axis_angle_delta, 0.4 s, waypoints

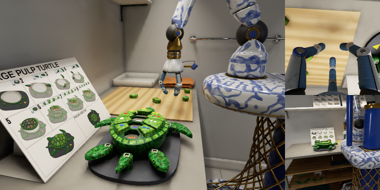R 361 36 907, 0 0 -100, 46 89 0, 42, tips 0 -29 147, 25 15 147, -25 15 147. Base. Camera 301 887 1149, 22 -93 -29, -97 -23 -1

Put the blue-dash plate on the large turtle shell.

position: -2.3 -6.8 -1.3; rotation: -0.02 0.01 -1.00 35.4; gripper: 4.1; thumb: 0.0 0.0 0.0; index: 0.0 0.0 0.0; middle: -0.1 0.0 -0.1
